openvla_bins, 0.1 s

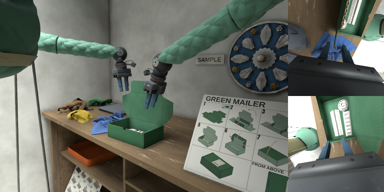R 27 44 930, -26 90 35, 63 -12 77, 36. L -117 -40 1168, 13 99 4, -64 11 -76, 36. Base. Camera 379, 1 -99 -15

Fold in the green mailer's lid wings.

141 119 123 136 127 137 84 128 128 128 128 128 128 84 128 128 128
